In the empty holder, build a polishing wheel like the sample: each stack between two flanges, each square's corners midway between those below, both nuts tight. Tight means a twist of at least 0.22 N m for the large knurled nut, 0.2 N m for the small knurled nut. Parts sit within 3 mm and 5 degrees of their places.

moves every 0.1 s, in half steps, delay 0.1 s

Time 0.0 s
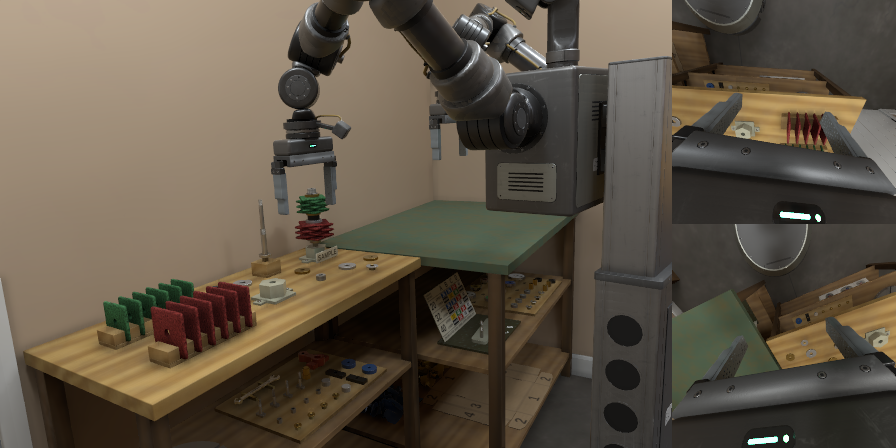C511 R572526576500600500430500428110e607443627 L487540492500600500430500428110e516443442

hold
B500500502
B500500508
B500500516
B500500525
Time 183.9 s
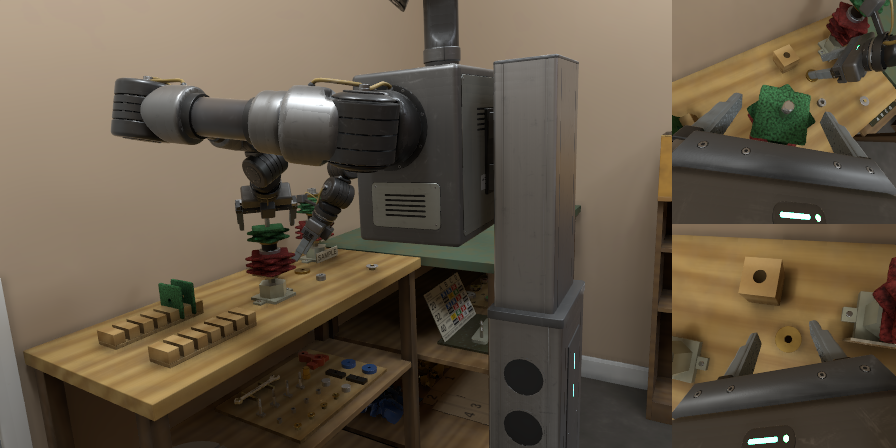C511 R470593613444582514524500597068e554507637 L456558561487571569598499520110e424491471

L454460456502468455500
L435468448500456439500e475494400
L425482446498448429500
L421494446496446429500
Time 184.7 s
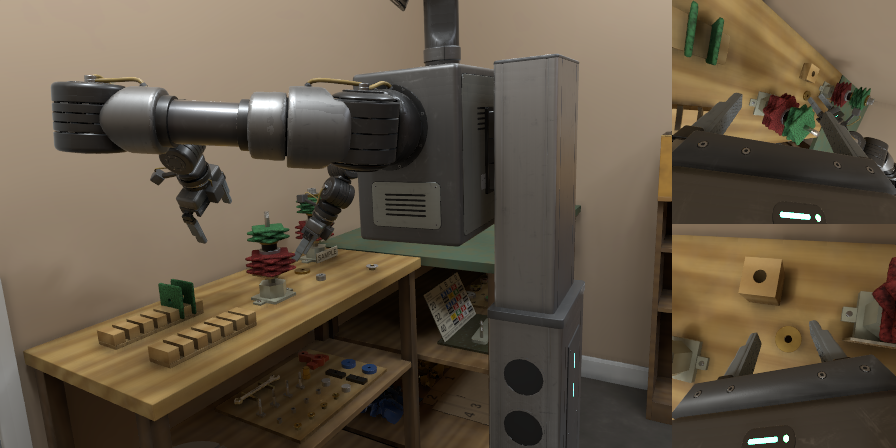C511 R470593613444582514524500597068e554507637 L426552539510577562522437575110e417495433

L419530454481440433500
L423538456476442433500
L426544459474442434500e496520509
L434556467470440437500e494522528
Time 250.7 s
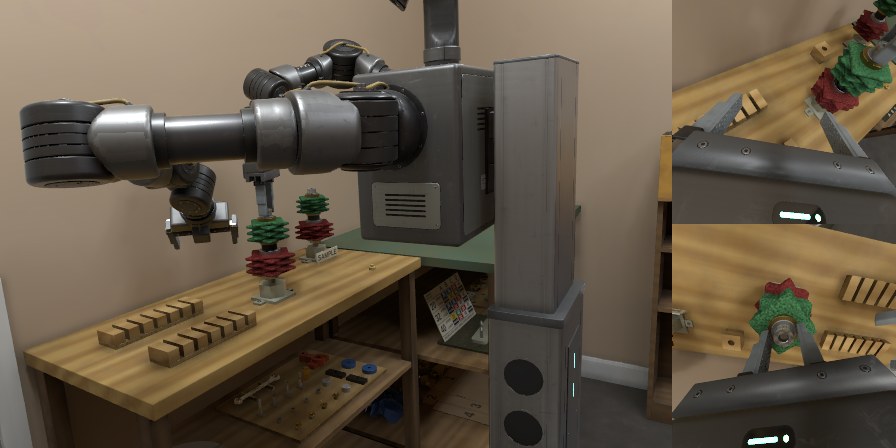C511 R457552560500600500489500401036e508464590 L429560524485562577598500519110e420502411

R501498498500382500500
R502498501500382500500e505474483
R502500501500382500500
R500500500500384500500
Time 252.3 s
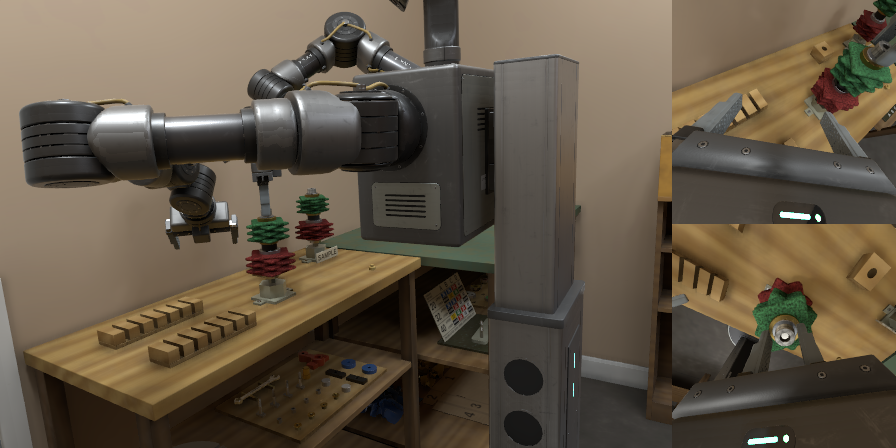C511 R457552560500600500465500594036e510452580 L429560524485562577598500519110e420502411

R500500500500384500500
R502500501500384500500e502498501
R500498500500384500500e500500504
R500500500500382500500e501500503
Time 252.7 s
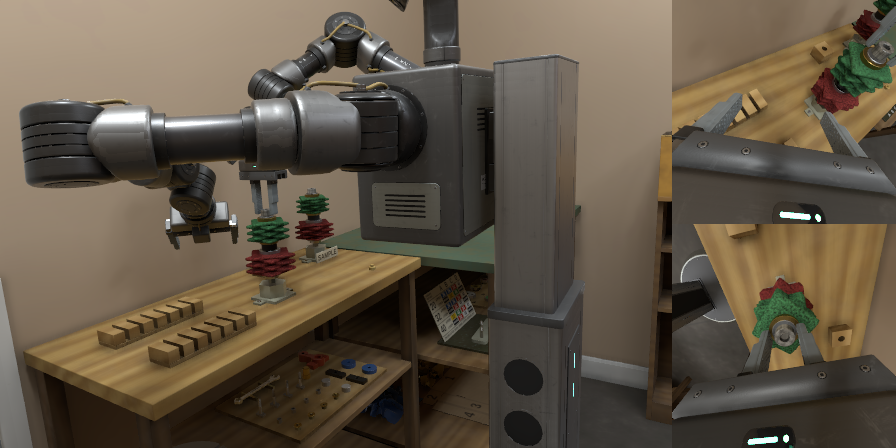C511 R457552560500600500410500544036e511452580 L429560524485562577598500519110e420502411

R500500500500384500500e499502502
R500500500500384500500
R500500500500392500485
R502500501500430500500
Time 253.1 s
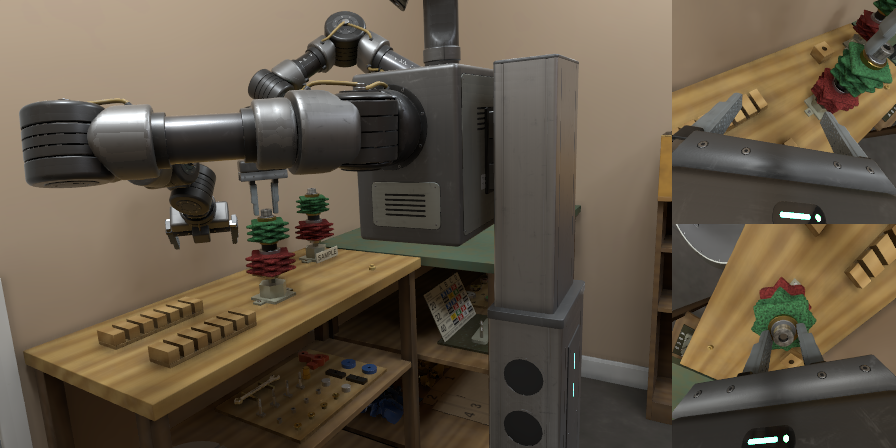C511 R457552560500600500413500451035e511450579 L429560524485562577598500519110e420502411

R500498500
hold
R500498500500508500500
R500498500500548500500
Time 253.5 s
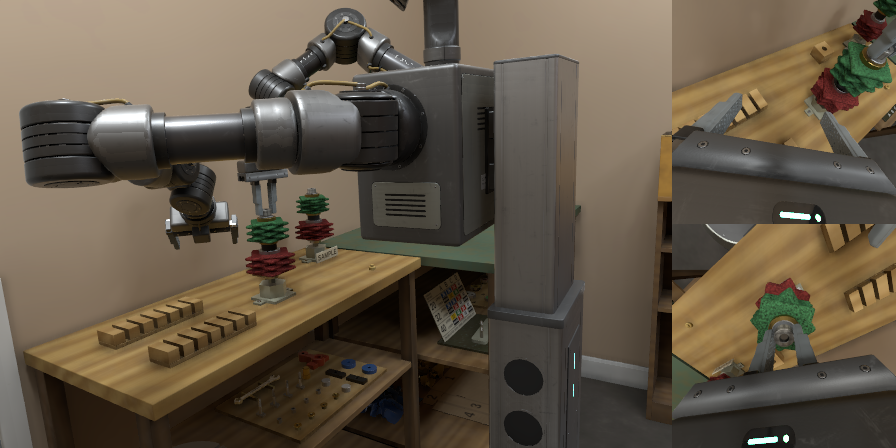C511 R457552560500600500418500442026e511450579 L429560524485562577598500519110e420502411

R500498500500592500500
R502498501500614500500
R502500501500618500500
R501500498500616500500
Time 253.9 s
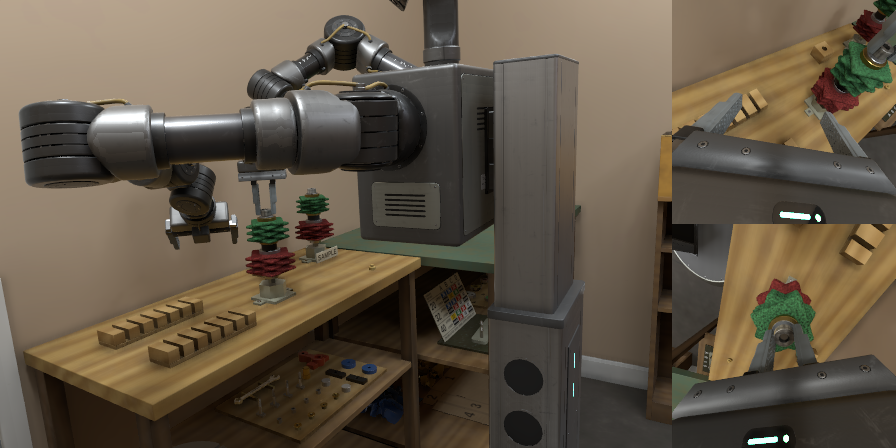C511 R457552560500600500400500506026e510453582 L428560524485562577598500519110e420502411

R501500498498618499500
R500500500498616499500
R500500500500616500500
R503500499500616500500
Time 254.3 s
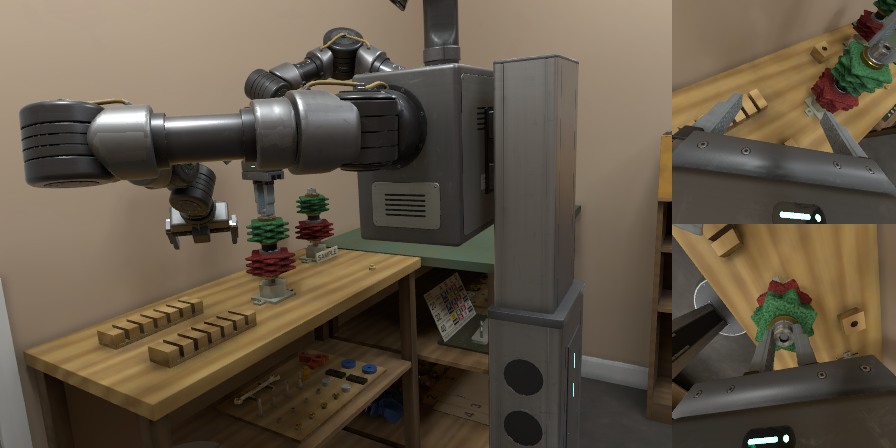C511 R457552560500600500441500581026e509459587 L428560524485562577598500519110e420502411

R503500499499616502500
R501500498500616500500e497518512
R501500498500616500500
R501500498500616500500e501504503
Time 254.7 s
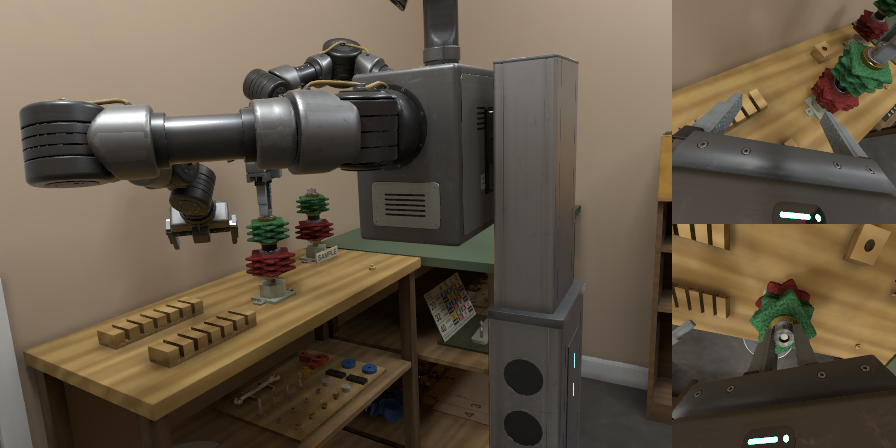C511 R457552560500600500524500597026e508464590 L429560524485562577598500519110e420502411

R501500498498616499500e502500501
R501500498500616500500e502498501
R501500498500618500500e501502503
R501500498500616500500e502500501
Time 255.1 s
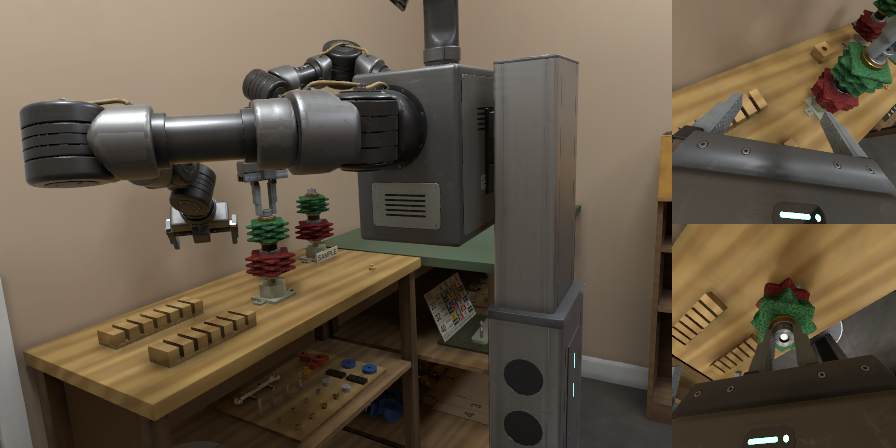C511 R457552560500600500590500543026e508465590 L429560524485562577598500519110e420502411

R501500498500616500500e503496499
R501500498500618500500e500498500
R501500498500618500500e500498500
R500500500500618500500e499502502
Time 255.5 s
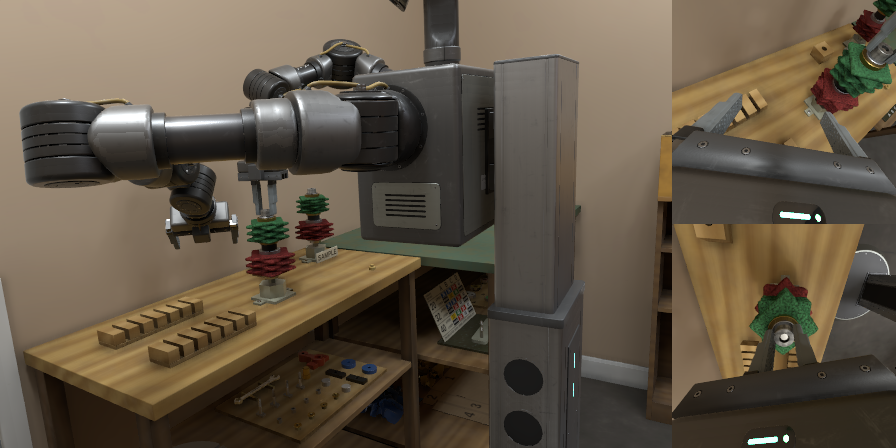C511 R457552560500600500591500459026e508465590 L429560524485562577598500519110e420502411

R500500500500616500500e502500501
R500500500500618500500e501502503
R500500500500618500500e498506504
R500500500500618500500e499502502
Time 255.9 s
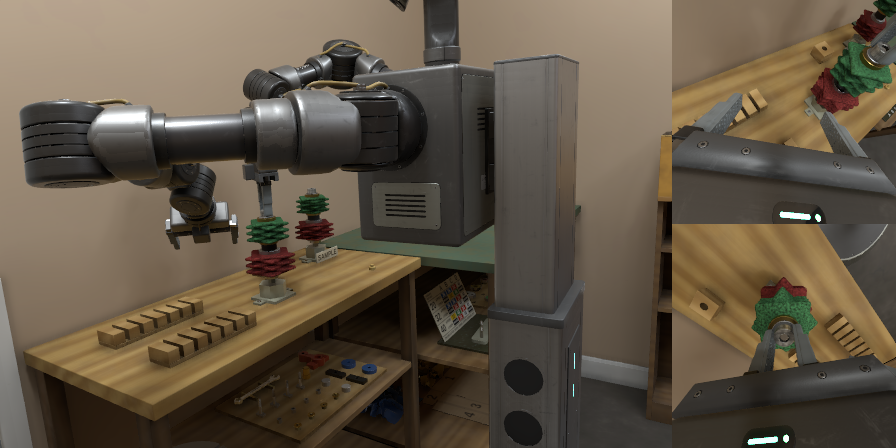C511 R457552560500600500527500404026e508465590 L429560524485562577598500519110e420503411

R500500500500610500500
R500500500500570500500
hold
hold
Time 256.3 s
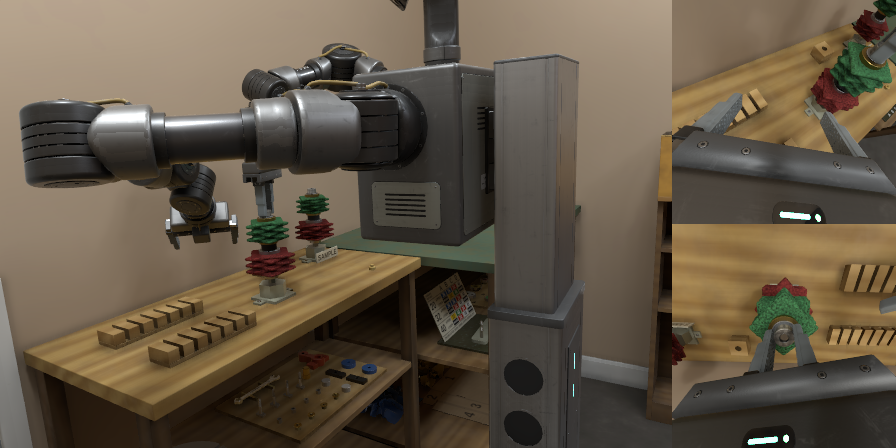C511 R457552560500600500465500406026e507467591 L429560524485562577598500519110e420502411

hold
R500498500500500500510
hold
hold
hold
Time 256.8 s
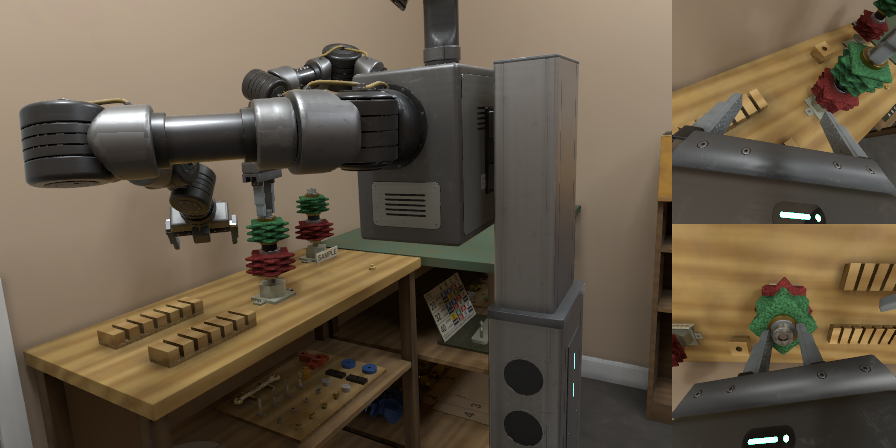C511 R457552560500600500465500407036e507467591 L429560524485562577598500519110e420502411

R503500499500474500500
R503500499500428500500e506480492
R500500500500394500500
R500500500500384500500
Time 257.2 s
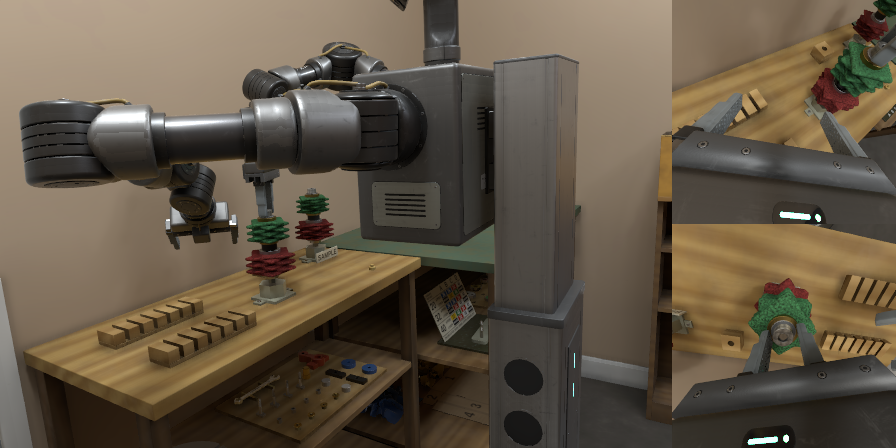C511 R457552560500600500499500400036e508464590 L429560524485562577598500519110e420502411

R500500500500384500500e506474485
R500500500500384500500
R500498500500384500500
R502498501500384500500e506474481
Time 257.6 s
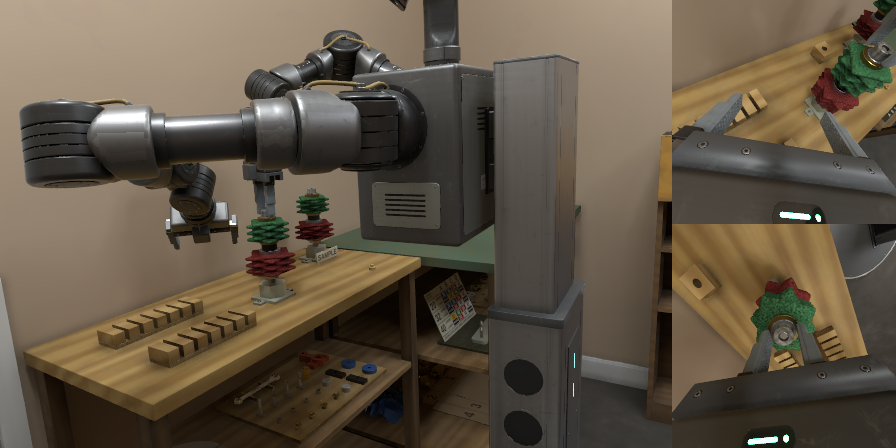C511 R457552560500600500576500435036e509459587 L429560524485562577598500519110e420502411

R502500501500382500500
R500500500500382500500
R500500500500384500500
R500498500500384500500
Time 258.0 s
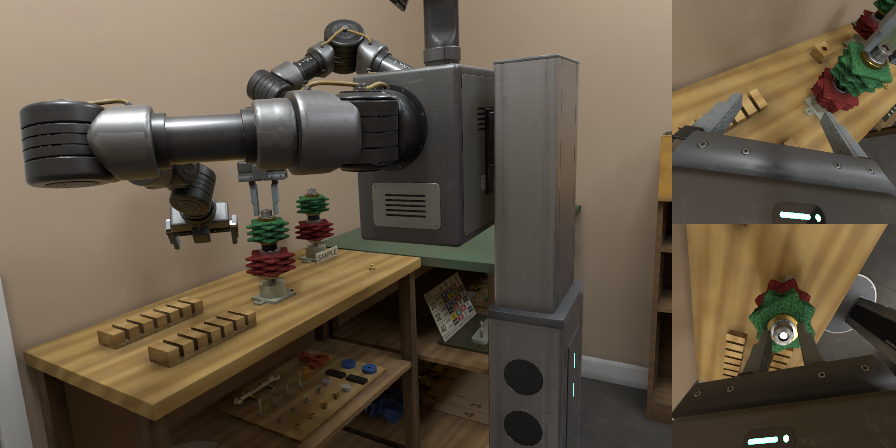C511 R457552560500600500600500506036e510455583 L429560524485562577598500519110e420502411

R502500501500382500500e503488488
R500498500500382500500e501498498
R500500500500384500500
R500500500500384500500e500498500
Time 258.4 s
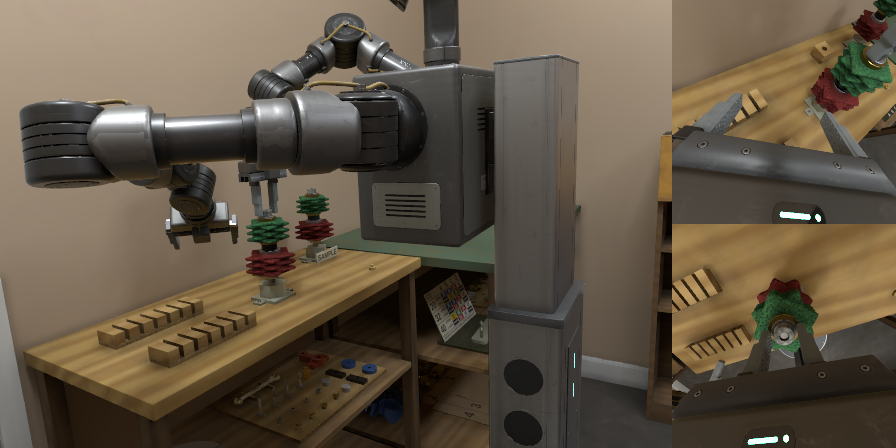C511 R457552560500600500559500581036e510452581 L429560524485562577598500519110e420502411

R500500500500384500500e499504506
R500500500500384500500
R502500501500384500500e502500501
R500498500500384500500e502502505
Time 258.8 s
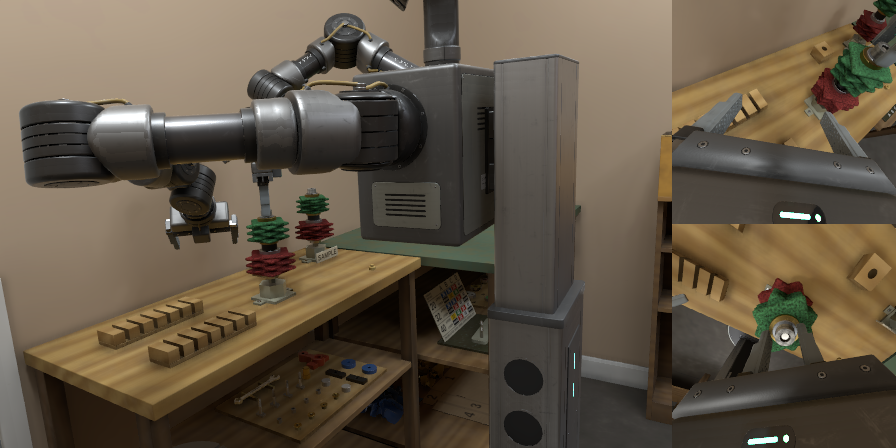C511 R457552560500600500476500597036e510452580 L429560524485562577598500519110e420502411

R500500500500382500500e501500503
R500500500500382500500e499502502
R500500500500384500500
R500498500500384500500e501498498
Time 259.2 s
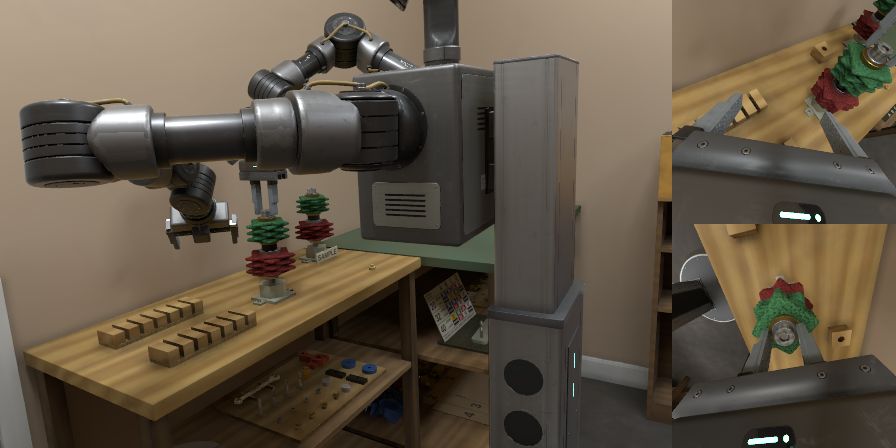C511 R457552560500600500410500544036e510452581 L429560524485562577598500519110e420502411

R500498500500384500500
R500500500500382500500
R502500501500408500464
R502498501500456500500
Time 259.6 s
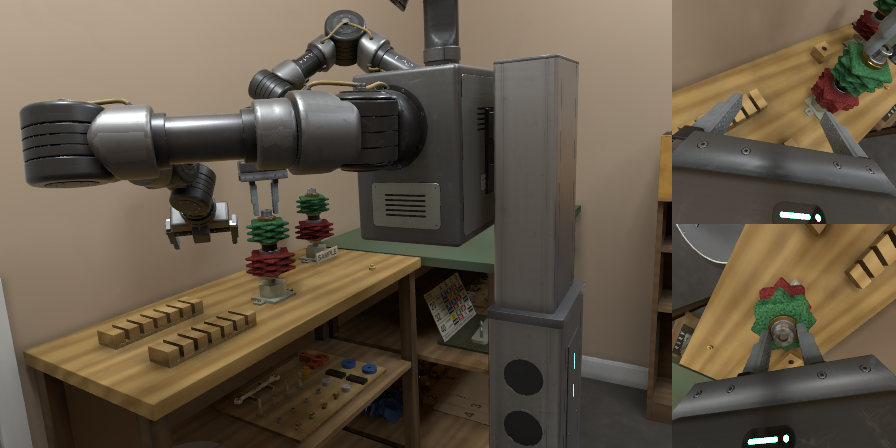C511 R457552560499600500413500451036e511450578 L429560524485562577598500519110e420502411

hold
R500500500
R500500500500526500500
R500500500500572500500
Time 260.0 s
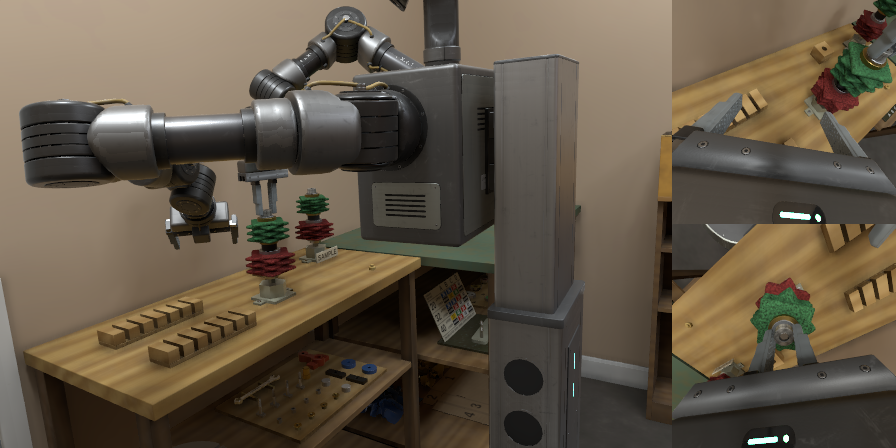C511 R457552560500600500419500442026e511449578 L429560524485562577598500519110e420502411

R500500500500606500500
R500500500498618499500
R500500500498616499500
R501500498500616500500
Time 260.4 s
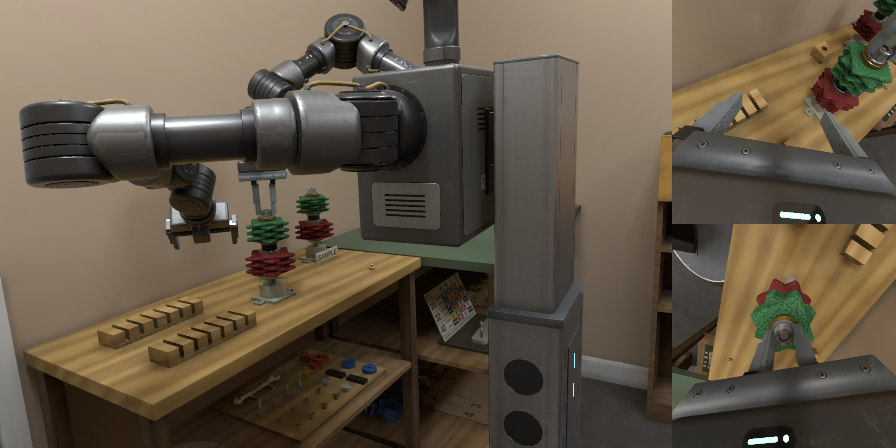C511 R457552560500600500401500517026e510455583 L429560524485562577598500519110e420502411

R501500498500618500500
R500500500498618499500
R500500500498618499500e497520516
R503500499500616500500
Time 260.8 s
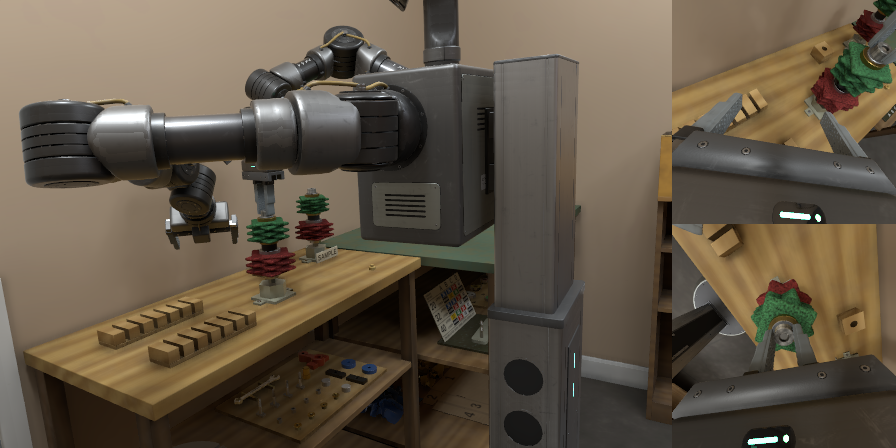C511 R457552560500600500450500587026e509460587 L429560524485562577598500519110e420502411

R503500499500618500500
R501500498498618499500
R501500498498616499500
R501500498500616500500e500506504
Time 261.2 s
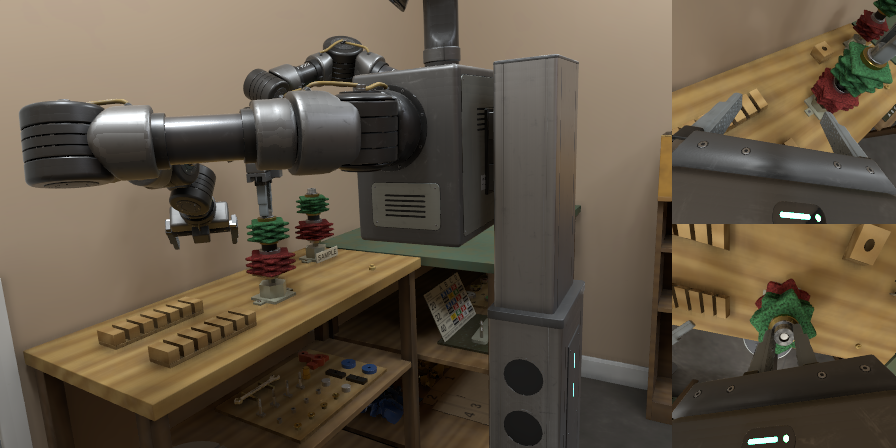C511 R457552560500600500525500597026e508464590 L428560524485562577598500519110e420502411

R501500498499618502500
R501500498500618500500e502496501
R501498498500618500500
R501498498500620500500e503496499
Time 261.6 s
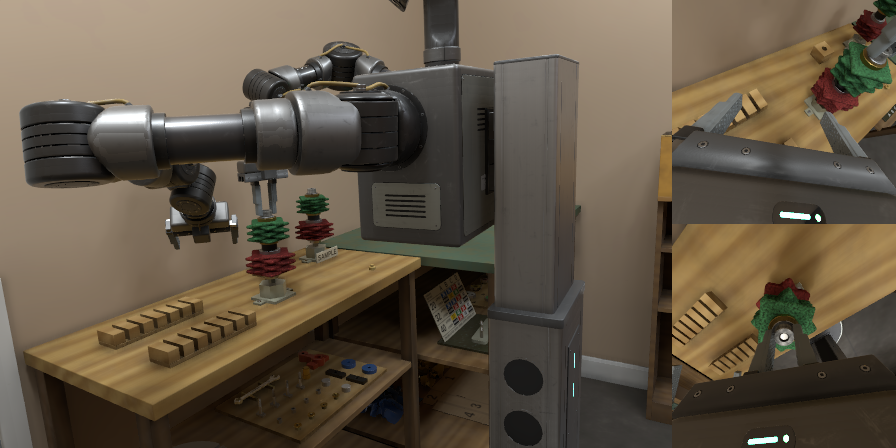C511 R457552560500600500594500535027e508465591 L429560524485562577598500519110e420502411

R500500500500618500500e503496499
R500500500500618500500e501496498
R502500501500620500500e500500500
R502500501500618500500e501498498
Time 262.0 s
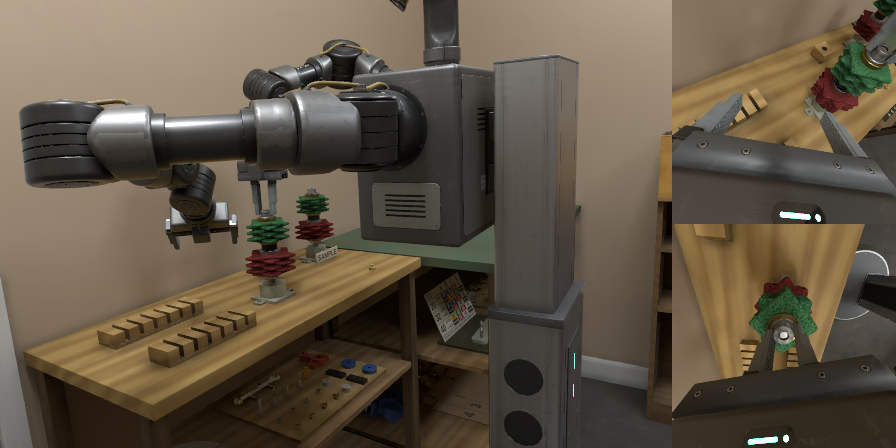C511 R457552559500600500587500450026e508465590 L429560524485562577598500519110e420503411

R502500501500620500500e499502502
R503500499500620500500e500500500
R503500499500620500500
R501498498500618500500
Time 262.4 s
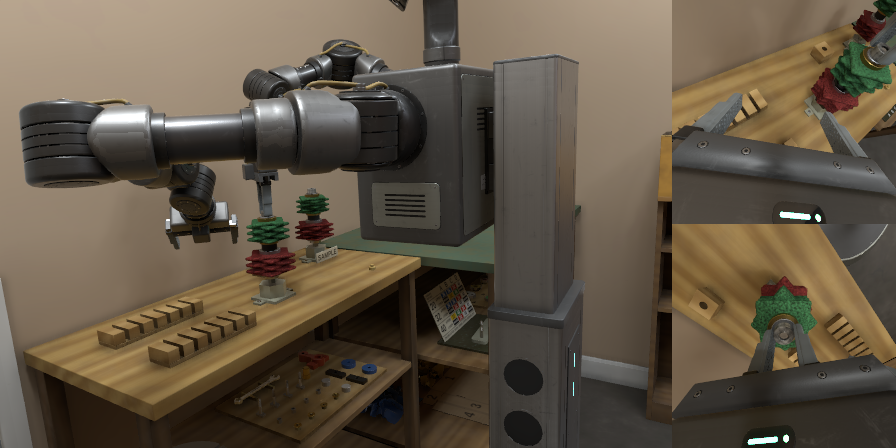C511 R457552560500600500517500401026e508465591 L429560524485562577598500519110e420503411

R501498498498592499500e495516507
R501500498500548500500
hold
hold
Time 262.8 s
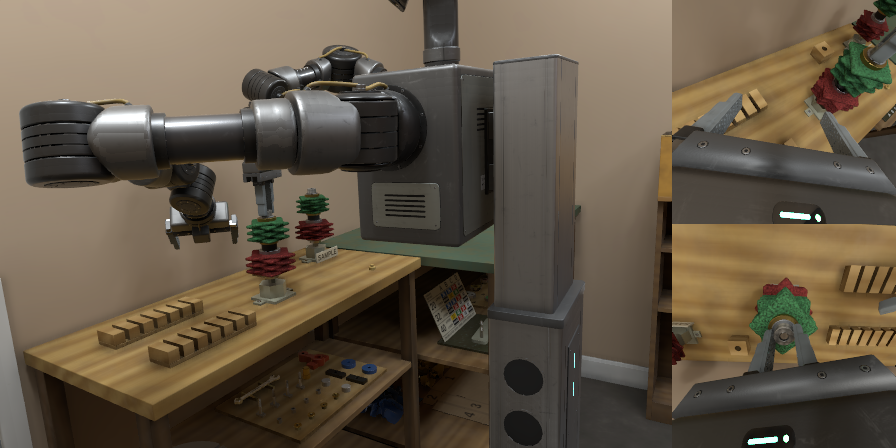C511 R457552560500600500465500406026e507467592 L429560524485562577598500519110e420502411

hold
R501500498498500499519
hold
hold
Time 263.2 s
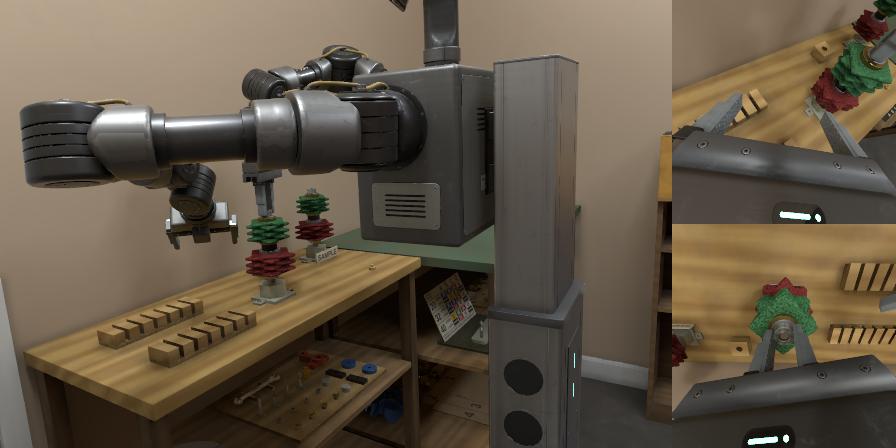C511 R457552560500600500464500407039e507468592 L429560524485562577598500519110e420503411

hold
R499492502
R499478502e508470491
R503454503e519450486
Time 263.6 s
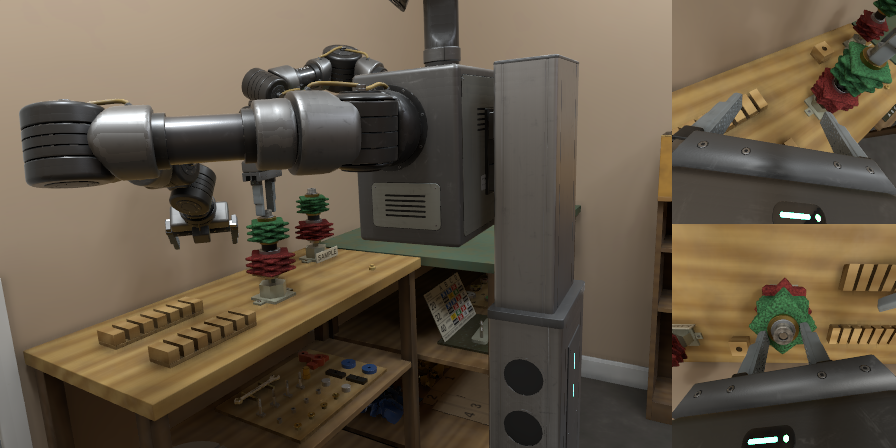C511 R457551560500600500464500407044e507467592 L429560524485562577598500519110e420503411

R509424510e528442490
R523414532e544440508
R541422561e565434526
R551438579500500500500e573446538
